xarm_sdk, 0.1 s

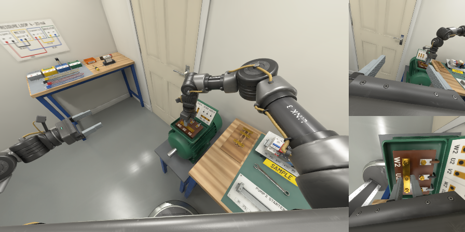R 588 -102 91, 0 0 -100, 81 -59 0, 21. L 490 348 263, 71 -71 -7, -70 -71 4, 110. Camera 129 -4 659, 68 -3 -74, -4 -100 0
right.set_servo_cartesian([587.7, -102.3, 91.4, -180.0, -0.1, 53.9])
right.set_gripper_position(163)
left.set_servo_cartesian([490.1, 347.5, 262.7, 147.4, -85.3, -12.3])
left.set_gripper_position(850)

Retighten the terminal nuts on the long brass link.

right.set_servo_cartesian([584.7, -105.0, 76.2, -180.0, -0.1, 59.4])
left.set_servo_cartesian([490.0, 348.0, 262.4, 147.1, -85.2, -11.9])
